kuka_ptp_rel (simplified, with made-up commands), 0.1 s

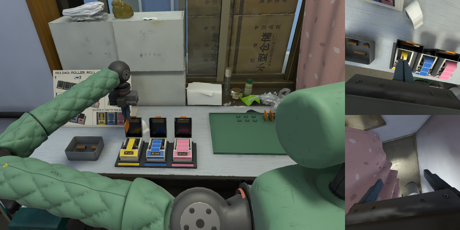R joints -30 128 28 93 122 -82 20, 755 -518 278, 0 0 -100, 0 -100 0, 110. L joints 129 83 -117 117 99 -98 33, 596 535 168, 0 0 -100, 0 -100 0, 2. Torso joints 457. Base. Camera -219 263 726, 83 8 -56, 6 -100 -4

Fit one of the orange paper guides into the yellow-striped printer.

L: PTP_REL {A1 -0.84, A2 0.34, A3 -0.17, A4 0.29, A5 -0.68, A6 0.79, A7 -0.07}
L: GRIP(0.2)
